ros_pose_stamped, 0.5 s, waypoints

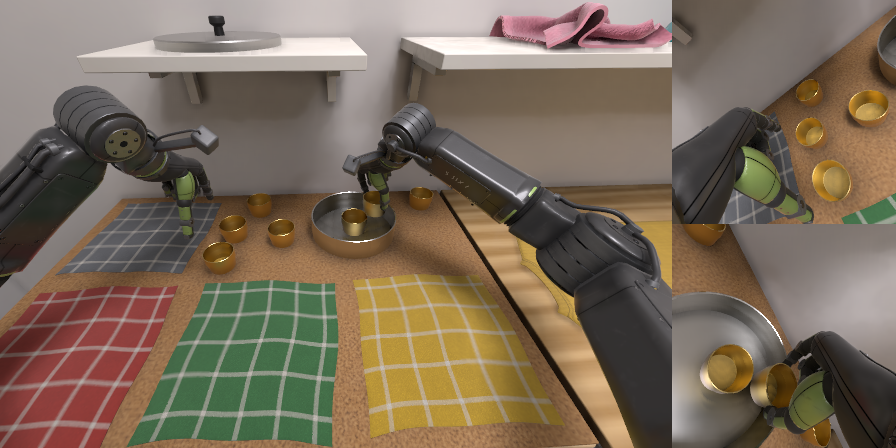R 650 -122 871, 9 -19 -98, 91 42 0, 34, tips 15 13 124, 15 80 125, 6 45 63, -10 42 56, -22 42 51. L 544 228 919, 0 0 -100, -100 0 0, 72, tips 15 12 123, 16 -105 124, 6 -43 74, -10 -41 67, -21 -39 60. Base. Head -3 38. Camera 109 -4 1222, 79 -4 -62, -5 -100 0
right_pose: {position: {x: 0.6499, y: -0.1225, z: 0.8707}, orientation: {x: 0.534, y: 0.839, z: -0.058, w: 0.089}}
right_gripper: {position: 0.0340}
right_thumb: {thumb_x: 0.0152, thumb_y: 0.0135, thumb_z: 0.1241}
right_index: {index_x: 0.0155, index_y: 0.0802, index_z: 0.1251}
right_middle: {middle_x: 0.0063, middle_y: 0.0448, middle_z: 0.0625}
right_ring: {ring_x: -0.0100, ring_y: 0.0420, ring_z: 0.0562}
right_little: {little_x: -0.0219, little_y: 0.0421, little_z: 0.0511}
left_pose: {position: {x: 0.5444, y: 0.2275, z: 0.9195}, orientation: {x: 0.707, y: -0.707, z: 0.000, w: 0.001}}
left_gripper: {position: 0.0716}
left_thumb: {thumb_x: 0.0151, thumb_y: 0.0123, thumb_z: 0.1230}
left_index: {index_x: 0.0155, index_y: -0.1055, index_z: 0.1238}
left_middle: {middle_x: 0.0058, middle_y: -0.0432, middle_z: 0.0740}
left_ring: {ring_x: -0.0099, ring_y: -0.0405, ring_z: 0.0666}
left_little: {little_x: -0.0210, little_y: -0.0390, little_z: 0.0601}
base: {forward: 0.0000, left: 0.0000, turn_left: 0.000}
head: {pan: -0.052, tilt: 0.663}

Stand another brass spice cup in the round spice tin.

right_pose: {position: {x: 0.6480, y: -0.1204, z: 0.8607}, orientation: {x: 0.537, y: 0.837, z: -0.059, w: 0.092}}
right_gripper: {position: 0.0194}
right_thumb: {thumb_x: 0.0164, thumb_y: 0.0285, thumb_z: 0.1221}
right_index: {index_x: 0.0160, index_y: 0.0656, index_z: 0.1233}
right_middle: {middle_x: 0.0063, middle_y: 0.0448, middle_z: 0.0624}
right_ring: {ring_x: -0.0105, ring_y: 0.0415, ring_z: 0.0564}
right_little: {little_x: -0.0212, little_y: 0.0412, little_z: 0.0516}
left_pose: {position: {x: 0.5437, y: 0.2277, z: 0.9192}, orientation: {x: 0.707, y: -0.707, z: 0.000, w: 0.000}}
left_thumb: {thumb_x: 0.0150, thumb_y: 0.0120, thumb_z: 0.1231}
left_index: {index_x: 0.0157, index_y: -0.1056, index_z: 0.1242}
left_middle: {middle_x: 0.0058, middle_y: -0.0432, middle_z: 0.0739}
left_ring: {ring_x: -0.0099, ring_y: -0.0407, ring_z: 0.0666}
left_little: {little_x: -0.0209, little_y: -0.0384, little_z: 0.0604}
base: {forward: -0.0002, left: 0.0002, turn_left: 0.000}
